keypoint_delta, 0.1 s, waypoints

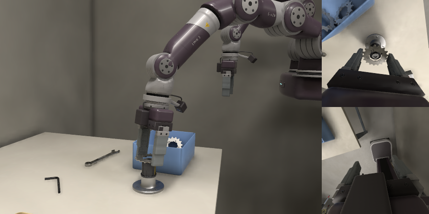R 268 101 1117, 0 100 0, 35 0 94, 94. L -22 227 677, -11 99 -9, 51 -3 -86, 70. Camera 308, 0 15 99, 100 -3 0

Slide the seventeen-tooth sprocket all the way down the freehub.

R500500500500500501500500501 L500502500494501507506501491
